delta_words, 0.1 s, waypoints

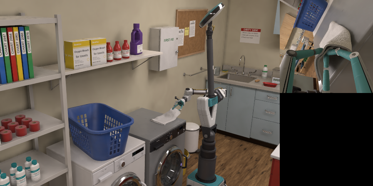R 351 1055 2840, -61 26 -75, 16 97 20, 2, tips 0 -14 199, 4 2 199, -4 2 199. Base. Camera 1971, 0 29 96, 100 -1 0

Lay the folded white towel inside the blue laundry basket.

R left 19 up 67 near 24 tipaway 9 tipright 7 open 3t500510497i487492494m514493494 B500500500
